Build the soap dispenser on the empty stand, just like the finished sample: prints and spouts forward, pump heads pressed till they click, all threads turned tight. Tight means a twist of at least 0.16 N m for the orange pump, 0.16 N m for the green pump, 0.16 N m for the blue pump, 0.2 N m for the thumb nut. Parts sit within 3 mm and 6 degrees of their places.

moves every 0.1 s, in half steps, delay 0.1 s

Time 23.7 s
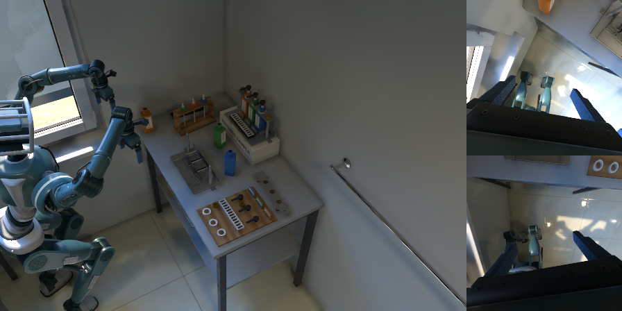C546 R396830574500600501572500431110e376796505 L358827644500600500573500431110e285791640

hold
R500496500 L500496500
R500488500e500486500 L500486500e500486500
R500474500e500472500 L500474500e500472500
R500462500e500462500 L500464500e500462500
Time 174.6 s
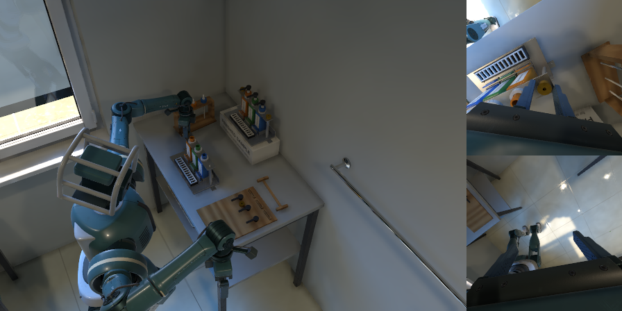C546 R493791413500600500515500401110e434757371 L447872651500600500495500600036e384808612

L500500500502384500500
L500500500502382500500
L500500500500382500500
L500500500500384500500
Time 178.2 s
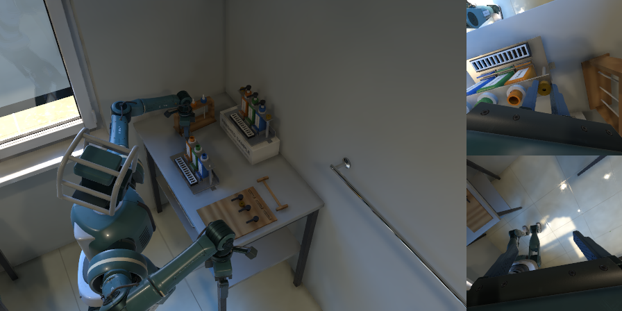C546 R493791413500600500515500401110e434757371 L447873651500600500511500599024e384806612

L502500500500618502500
L502500500498618500500
L502500498498618500500
L502500498498616500500
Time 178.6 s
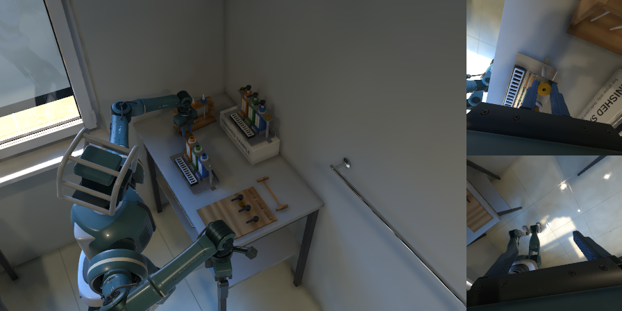C546 R493791413500600500515500401110e434757371 L447873651500600500584500555024e384806612

L502500498498616502500
L502500498500618502500
L502500498500614500500
L500500498498592500500
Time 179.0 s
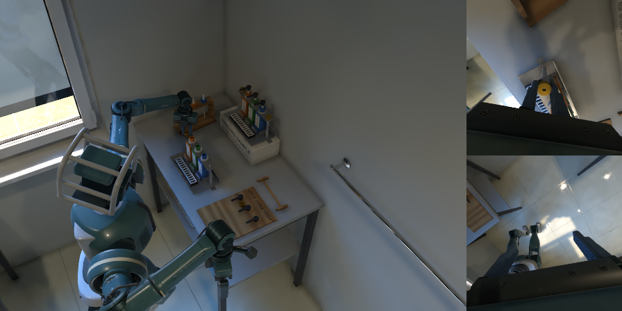C546 R493791413500600500515500401110e434757371 L447873651500600501596500471024e384806612

L500500498498568502511
L500500498500536502500
L500500500500512500500
hold
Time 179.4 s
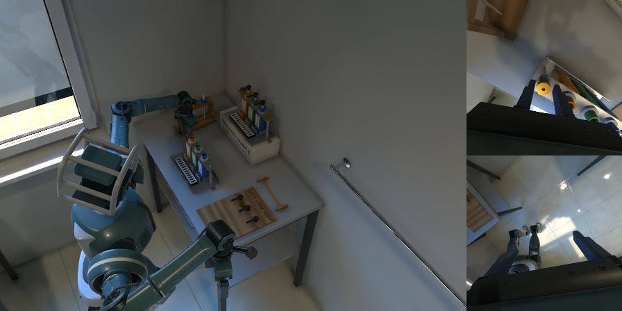C546 R493791413500600500515500401110e434757371 L447873651500600501576500435035e384806612

L500500500500496500500
L500500500500476500500
L500500500500450500500
L500500500500422500500
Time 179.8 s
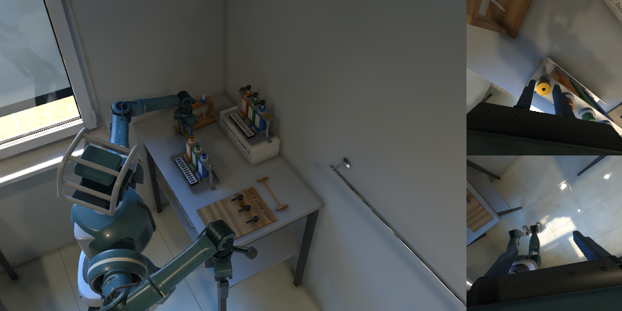C546 R493791413500600500515500401110e434757371 L447873651500600500587500450035e384806612

L500500500500400500500
L500500500500388500500
L500500500500388500500e496506500
L500500500500388500500
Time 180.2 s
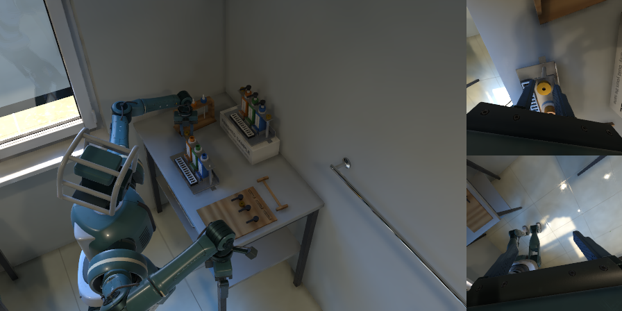C546 R493791413500600500515500401110e434757371 L447873651500600500599500516035e384806612

L500500500502386500500
L500502500502386500500
L500500500502388500500
L500498500500388498500
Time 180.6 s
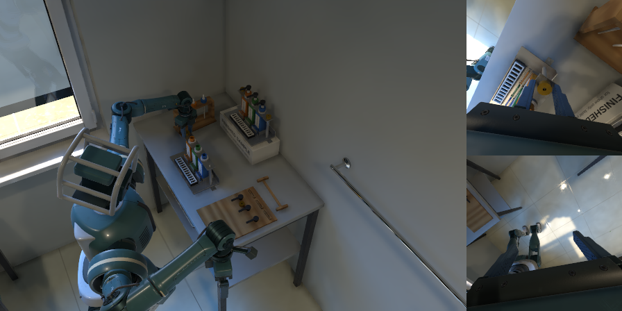C546 R493791413500600500515500401110e434757371 L447873651500600500553500585035e384807612

L500500500500386498500
L500500500500388500500
L500500500500388500500
L500500500500388500500
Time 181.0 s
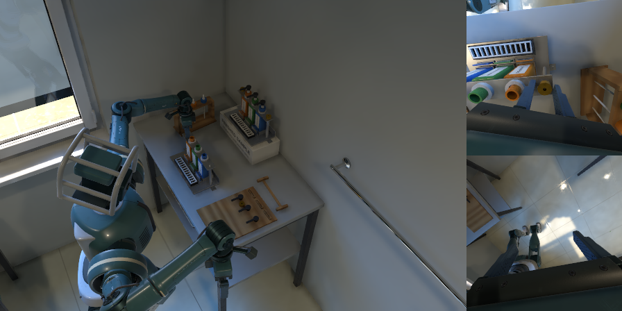C546 R493791413500600500515500401110e434757371 L447873651500600500471500596035e384807612

L500500500500388500500
L500500500500386500500
L500500500502386500500
L500500500502388500500
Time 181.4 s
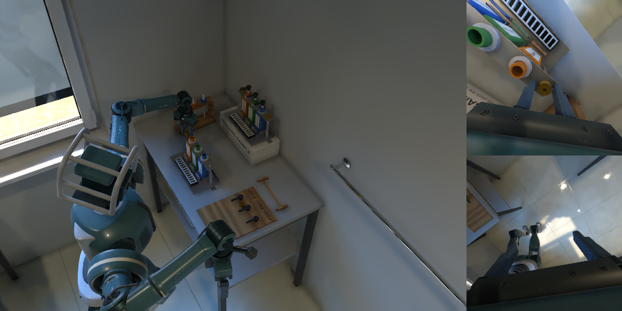C546 R493791413500600500515500401110e434757371 L447873651500600500409500542035e384807612

L500500500500388500500
L500500500500388500500
L500500500500386500500
L500500500500386500500
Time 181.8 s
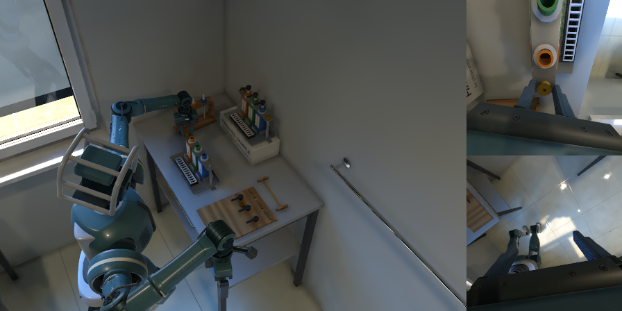C546 R493791413500600500515500401110e434757371 L447873651500600500413500450035e384806612

L500500500500388500500
L500500500500388500500
L500500500500390500500
L500500500500410500500
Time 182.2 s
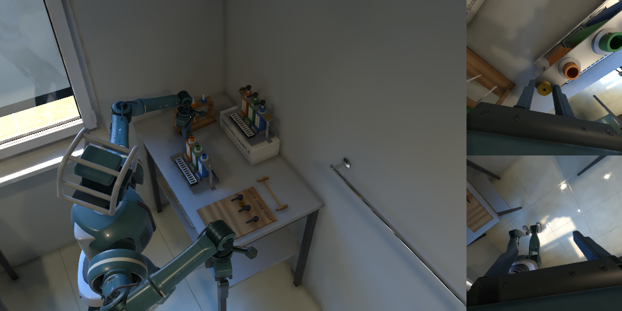C546 R493791413500600500515500401110e434757371 L447873651500600500469500405035e384806612

L500500500500436500479
L500500500500466500500
hold
hold
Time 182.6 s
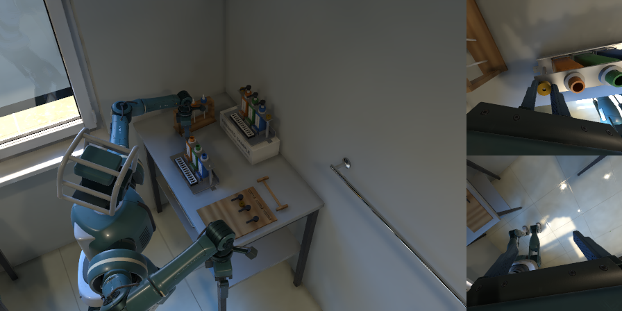C546 R493791413500600500515500401110e434757371 L447873651500600500509500400024e384806612

L500500500500500500500
hold
hold
hold
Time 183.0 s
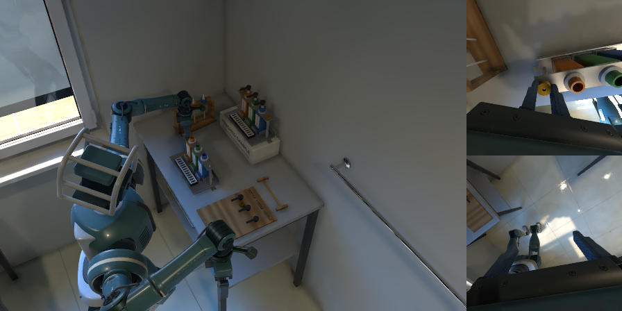C546 R493791413500600500515500401110e434757371 L447873651500600500510500400024e384806612

L500500500500524500500
L500500500500550500500e498508502
L500500500500578500500
L500500500500600500500
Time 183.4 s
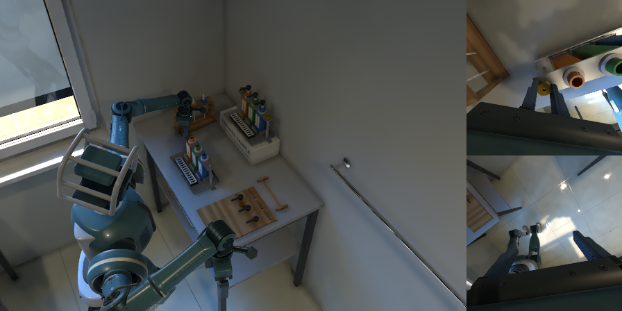C546 R493791413500600500515500401110e434757371 L447873651500600500484500401024e384807612

L500500500500608500500
L500500500500610500500
L500500500498610500500
L500500500498610500500
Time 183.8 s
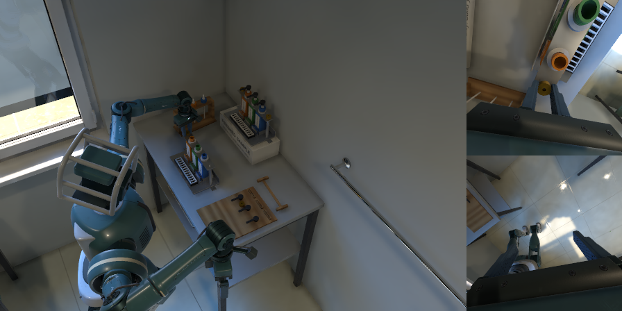C546 R493791413500600500515500401110e434757371 L447873651500600500412500452024e384807612

L500500500500612500500
L500500500500612500500
L500500500500610500500
L502500500500610500500
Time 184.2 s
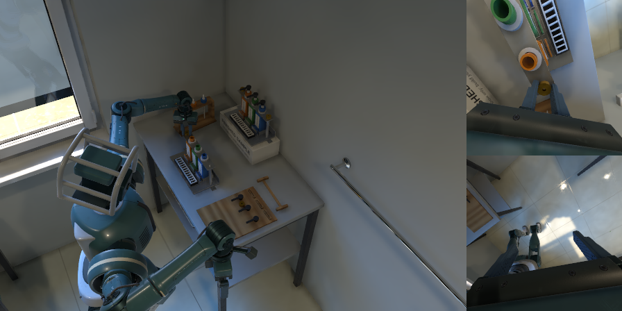C546 R493791413500600500515500401110e434757371 L447873651500600500406500533024e384807612

L502502500500610502500
L502502500500612502500
L502502500500612500500
L502502500500612500500
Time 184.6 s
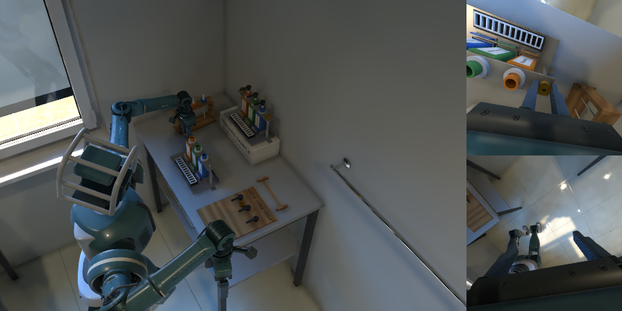C546 R493791413500600500515500401110e434757371 L447873651500600500461500592024e384807612

L502502500500610500500
L502502500500610500500
L502502500500612500500
L502502500500608502500
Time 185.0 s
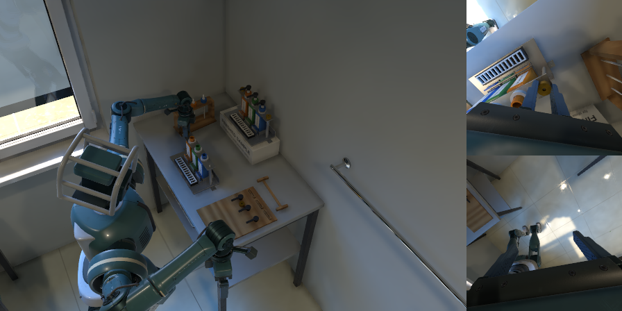C546 R493791413500600500515500401110e434757371 L447873651500600500542499591024e384806612

L502502500500588502500
L502502498498564500500
L502502498498542500500
L502502498498528500500
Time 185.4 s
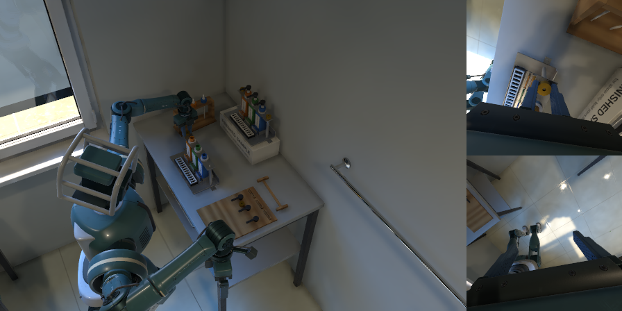C546 R493791413500600500515500401110e434757371 L447873651500600501581499558024e384806612

L502502498498528500500
L502500498498534500500
L502500498498536500500
L502500498498536500500
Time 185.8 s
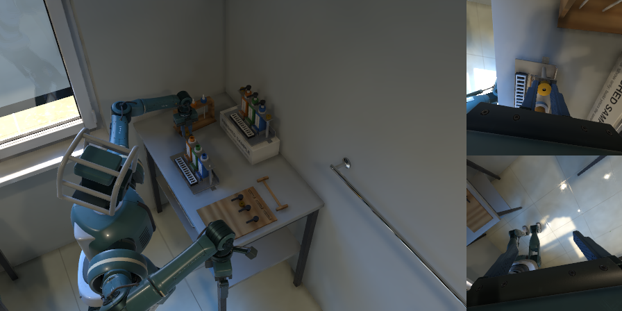C546 R493791413500600500515500401110e434757371 L447873651500600501592500540024e384806612

L502500498500538500500
L502500498500538500500
L502500498498538500500
L502500498498536500500
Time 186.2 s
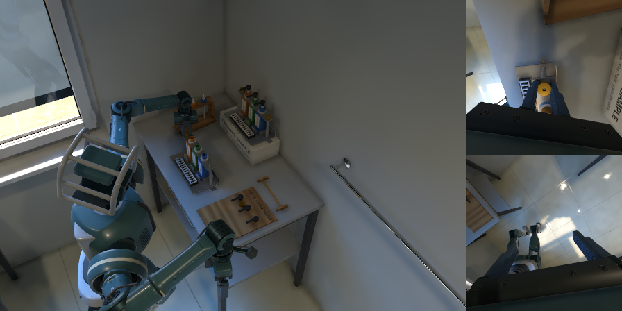C546 R493791413500600500515500401110e434757371 L447873651500600501599500514024e384806612

L502500498500528500500
L502500498500520500500
L502500498500516500500
L500500500500498500500
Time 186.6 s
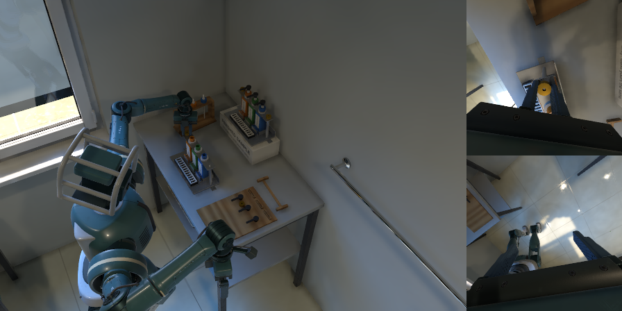C546 R493791413500600500515500401110e434757371 L447873651500600500600500496024e384806612

hold
hold
hold
hold
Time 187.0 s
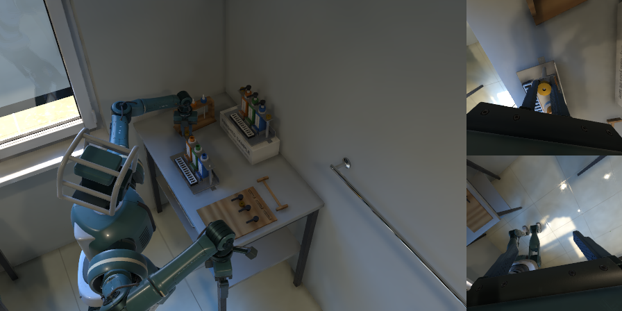C546 R493791413500600500515500401110e434757371 L447873651500600500600500497024e384806612

L500500500500498500510
L500500500500498500508
hold
hold
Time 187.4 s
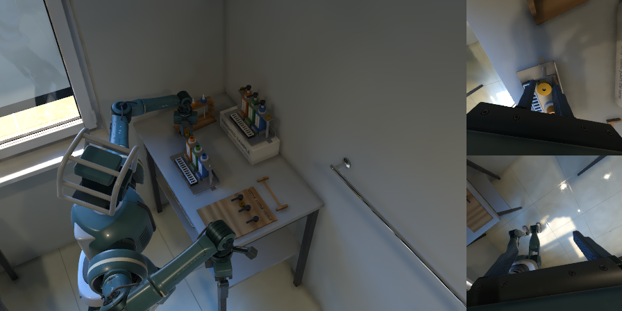C546 R493791413500600500515500401110e434757371 L447873651500600500600500497032e384806612

L500498500
L502480498
L507458491500498500500
L529454463500490500500
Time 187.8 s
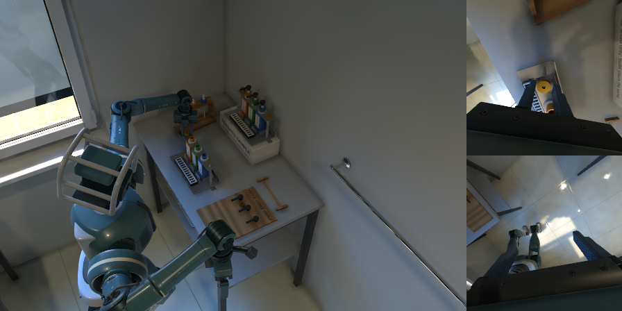C546 R493791413500600500515500401110e434757371 L447870651500600500600500498032e384806612

L554464432500482500506
L570478413500478500500
L575490406500474500500
L577498404500474500500
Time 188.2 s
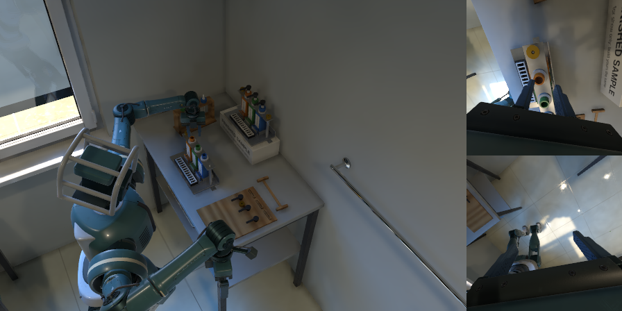C546 R493791413500600500515500401110e434757371 L459863636500600501599500512038e386810612

L577504404500474500500
L577508402500474500500
L577512402498474500500
L577516404498474500500
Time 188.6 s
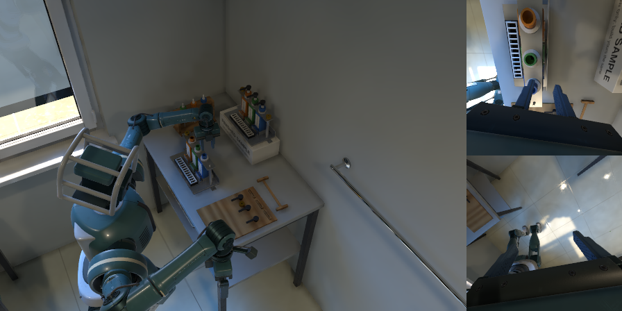C546 R493791413500600500515500401110e434757371 L476864614500600501595500531038e400824611

L577520404500474500500e582532476
L577526404500474500500e578516474
L575530404500476498500e579516468
L571538409500476498500e576524460
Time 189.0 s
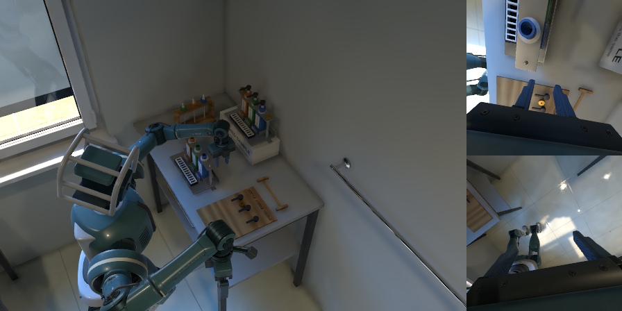C546 R493791413500600500515500401110e434757371 L493868593500600500587500549038e419832606

L572544411500476500500
L568554415500478500500
L562566419500478498500
L548574437500482498500
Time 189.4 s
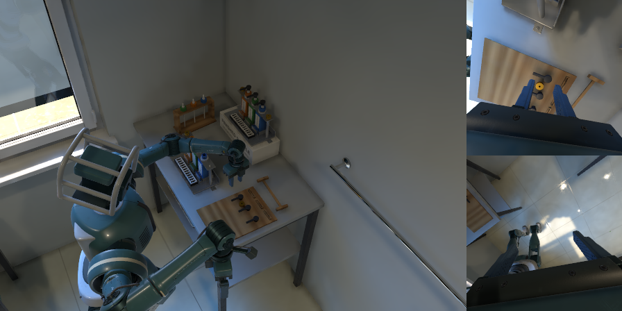C546 R493791413500600500515500401110e434757371 L508879574499600501577500563038e436838596

L534578456500488500500
L518564478
L507542493500498498500
L500522500
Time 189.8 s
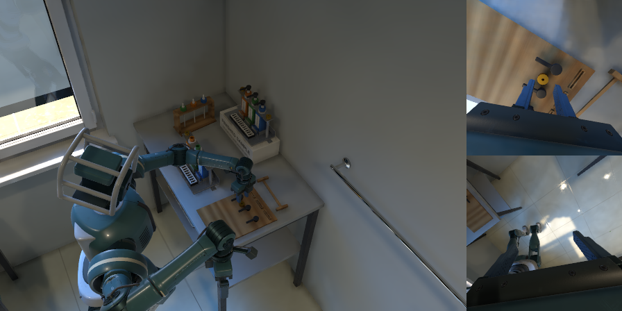C546 R493791413500600500515500401110e434757371 L515893566499600501572500569038e443844587

L498514500
hold
hold
hold
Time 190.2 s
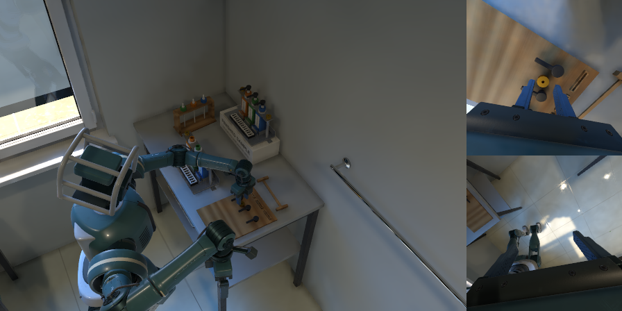C546 R493791413500600500515500401110e434757371 L514896566500600501572500569038e442845586

hold
hold
L498518500500502500500
L496536498498502500500
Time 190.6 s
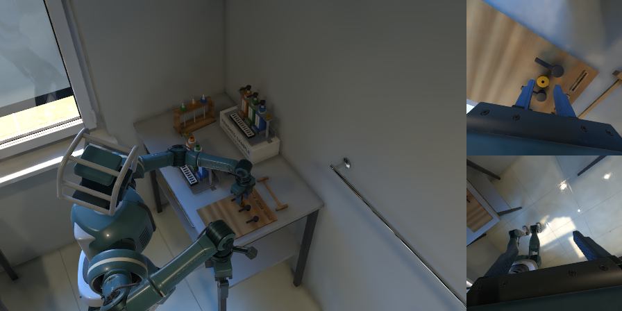C546 R493791413500600500515500401110e434757371 L514896566500600500572499569038e442845586

L498536498
L500526498
L500514498
hold
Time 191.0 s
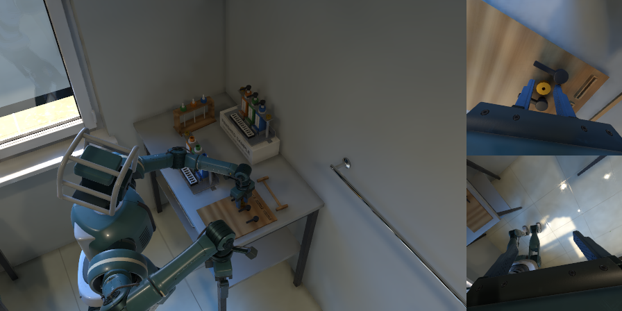C546 R493791413500600500515500401110e434757371 L514903566500600500573500569038e441848586

hold
L500500500500500500476
hold
hold
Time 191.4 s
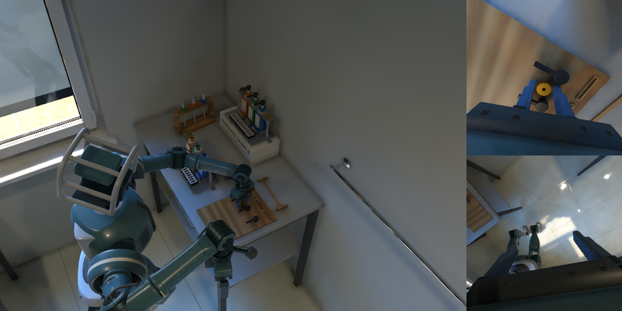C546 R493791413500600500515500401110e434757371 L514903566500600500573500569031e441848586

hold
hold
hold
hold
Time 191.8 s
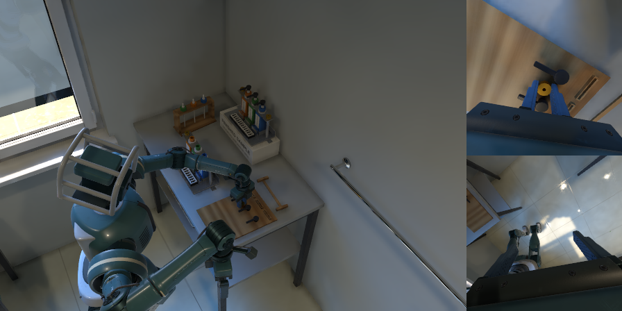C546 R493791413500600500515500401110e434757371 L514903566500600500573500569024e441848586

hold
L500474500
L496448504500492500500
L483436516500462500500
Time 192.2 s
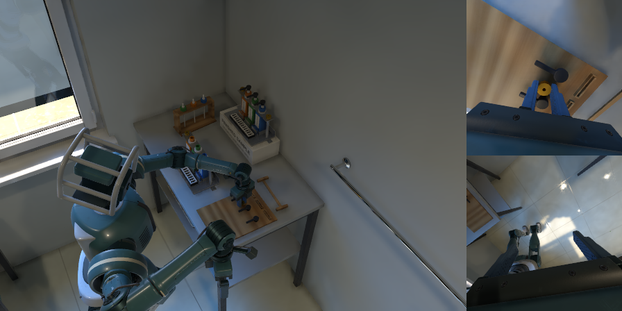C546 R493791413500600500515500401110e434757371 L514898566500600500571500570024e441846587

L469438527500430500500
L461444534500412500500
L458448538500406502500e464500526
L458454538500402502500e465490530
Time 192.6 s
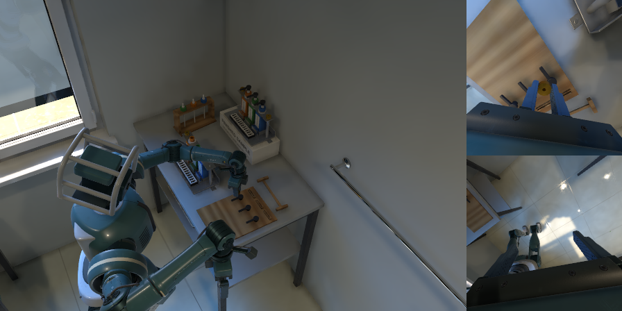C546 R493791413500600500515500401110e434757371 L507887572501600500527500596024e436844592

L458458538502402502500e463478534
L460458538502404500500e462464538
L457462536500404500500e459468534
L457464536498402500500e459468532
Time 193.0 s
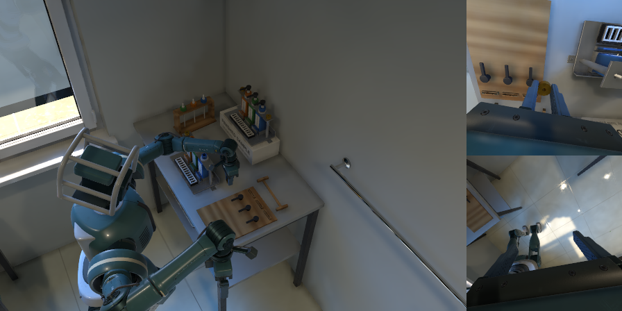C546 R493791413500600500515500401110e434757371 L498877580501600501456500590024e428840599

L458466538498402500500e459466530
L458466538500402500500
L457468536500402502500
L458472538500402502500
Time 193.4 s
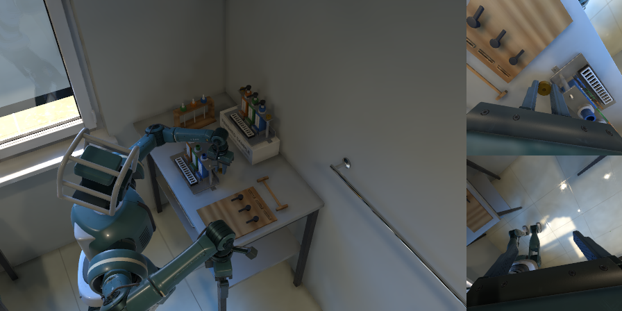C546 R493791413500600500515500401110e434757371 L488870588501600501407501537024e418833606

L460476538500404500500
L463482534500414500500
L469490527500426500500
L478502518500448500500
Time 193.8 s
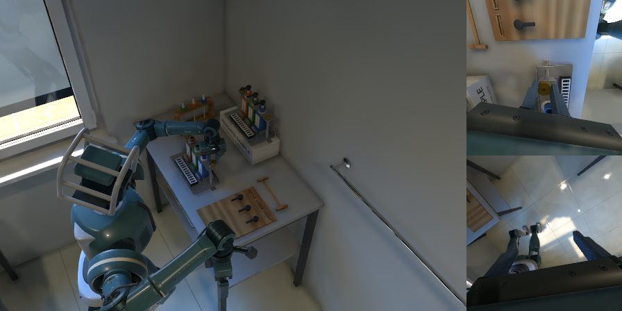C546 R493791413500600501515500401110e434757371 L480865596501600500404501470024e409829609

L487510511500470502500
L494510505500488502500
L498510502
hold
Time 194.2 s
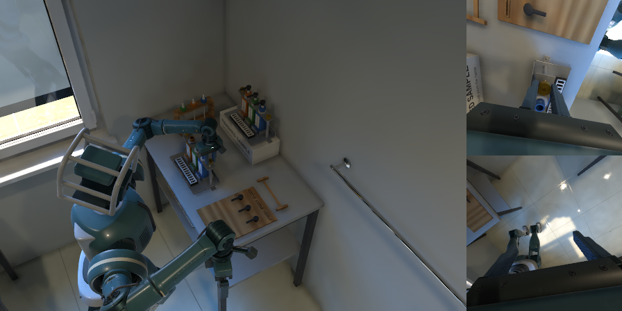C546 R493791413500600500515500401110e434757371 L477867598500600501412500452024e405828610

hold
hold
hold
hold
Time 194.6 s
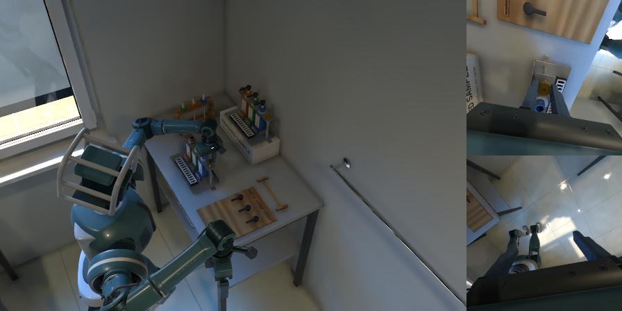C546 R493791413500600500515500401110e434757371 L477867598500600501412500452024e405828610

L500508498500500498500
L498516498
L498520500
L498518500
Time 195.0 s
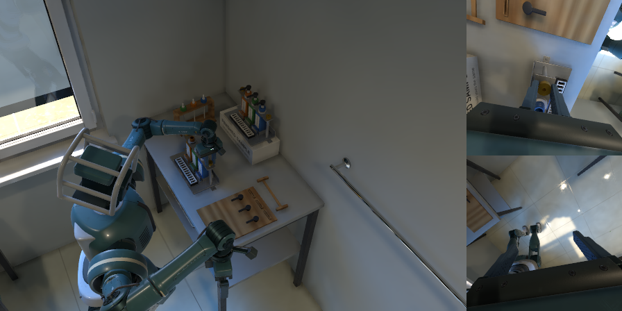C546 R493791413500600500515500401110e434757371 L477870598501600501412501452024e404828610

L500512500
hold
hold
L502502500500524500500
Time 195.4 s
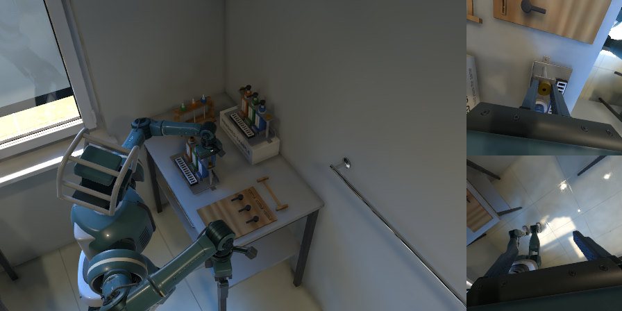C546 R493791413500600500515500401110e434757371 L477872598500600501412501452024e403828610

L502502500500552500500
L502502500500580500500
L502502500500600500500
L502502500500610500500
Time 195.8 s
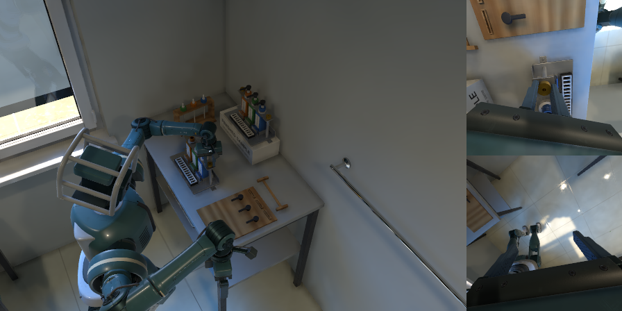C546 R493791413500600500515500401110e434757371 L477872598501600500400501505024e403827611

L502502500500614500500
L502502500500614500500
L502502500500614500500
L502502500500614500500
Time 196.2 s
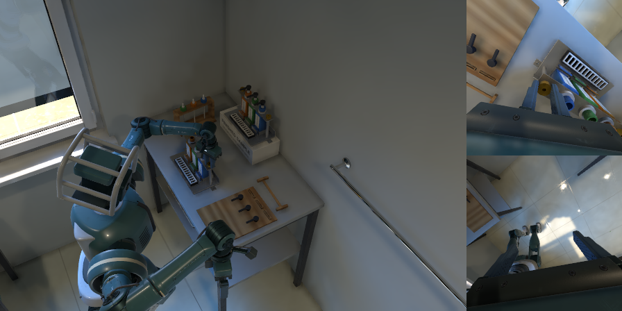C546 R493791413500600500515500401110e434757371 L477872598501600500437500578024e403827611

L504502500500614500500
L504502500500614500500
L504502500500614500500
L504502500500614500500
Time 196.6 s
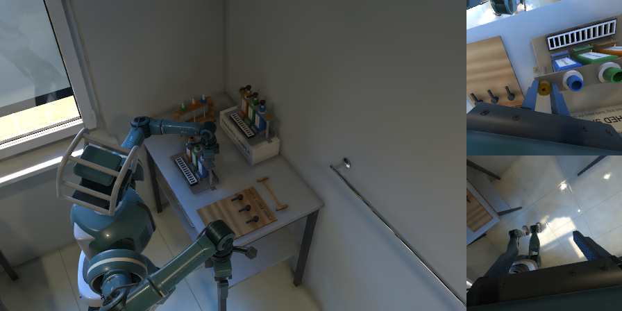C546 R493791413501600500515500401110e434757371 L477872598500600500516500599024e403826611

L504502500500614500500
L504502498500614500500
L504502498500614500500
L504502498500614500500
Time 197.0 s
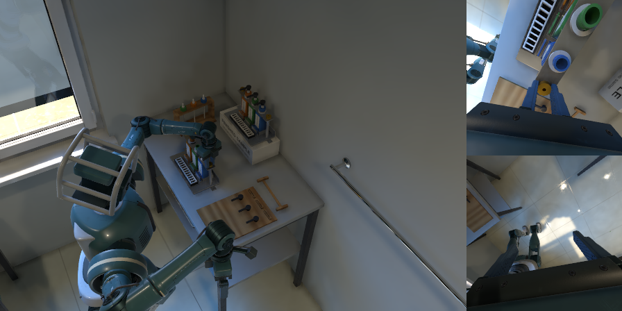C546 R493791413501600500515500401110e434757371 L477872598500600500579500562024e403826611

L502502498500614500500
L502502498500614500500
L502502498500614500500
L502502498500614500500
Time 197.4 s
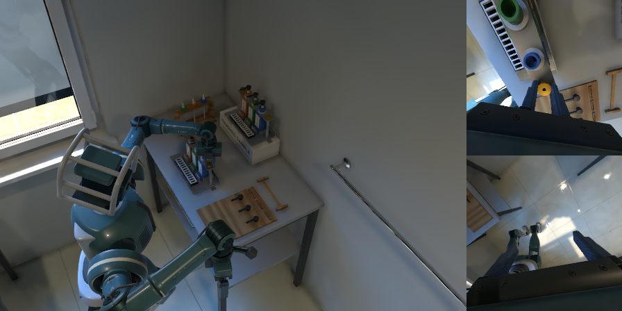C546 R493791413500600500515500401110e434757371 L477872598500600500599500483024e403825611

L502502498500616500500
L502502498500616500500
L502502498500610500500
L502502498500590500500
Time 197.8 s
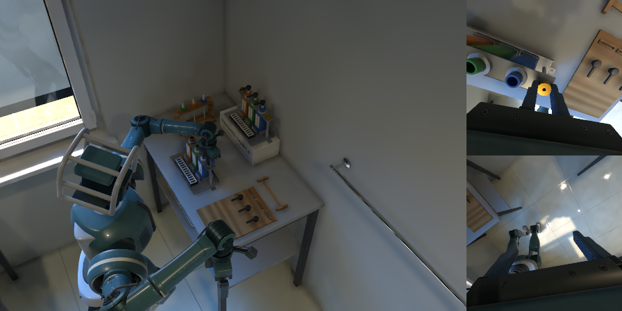C546 R493791413500600500515500401110e434757371 L477872598501600500552500415024e403825611

L502502498500566500511
L502502498500536500500
hold
hold
